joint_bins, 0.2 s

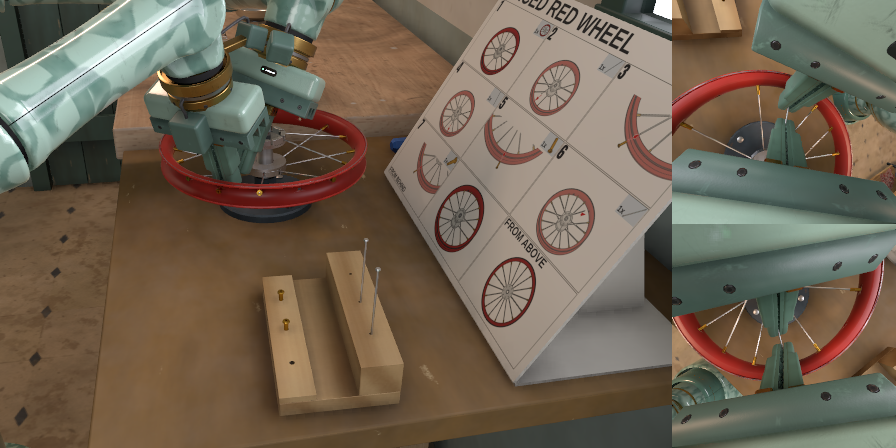R joints 91 -4 -67 71 -140 107 133, 537 131 75, 4 34 -94, 99 -11 0, 3. L joints 96 39 -76 83 -108 114 98, 540 168 79, -25 -39 -89, -97 4 25, 0. Torso joints 224. Base. Camera 806 -490 406, -19 84 -50, 97 24 3

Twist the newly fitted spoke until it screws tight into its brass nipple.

128 128 128 128 128 128 128 0 118 144 141 166 117 94 139 1 128 128 128 128
